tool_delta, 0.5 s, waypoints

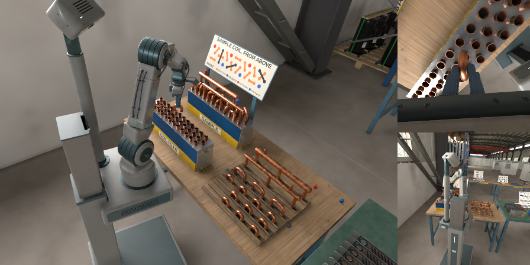R -56 851 1247, 0 100 -2, -12 -2 -99, 15. Base. Camera 1097, 4 64 77, 100 -6 0

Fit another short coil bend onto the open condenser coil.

R388375501501501472485 B500500500
